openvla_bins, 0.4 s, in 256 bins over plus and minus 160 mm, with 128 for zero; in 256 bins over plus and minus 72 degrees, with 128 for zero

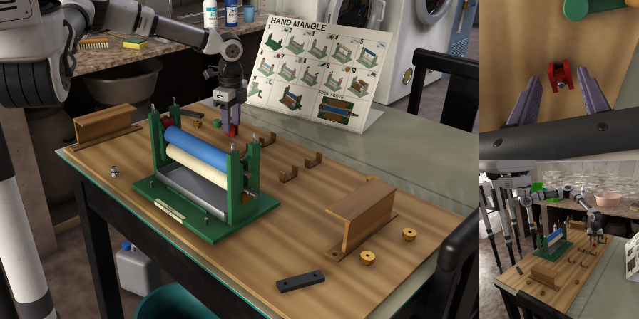R -23 -99 1323, 1 86 51, 49 -45 75, 44. Base. Camera 609, 0 -87 -49

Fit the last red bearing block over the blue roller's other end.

128 128 128 128 128 128 0 128 128 128
